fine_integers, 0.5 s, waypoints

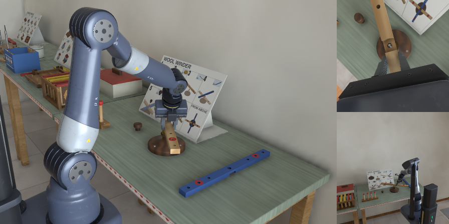R 493 24 108, 28 32 -90, 74 -67 -1, 32. Base. Camera -358 -704 625, 70 60 -38, 66 -75 3
49328,2368,10781,-26476,-11805,-5890,3156,0,0,0

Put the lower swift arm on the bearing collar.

49305,2392,9587,-26465,-11808,-5906,1978,3,9,-4
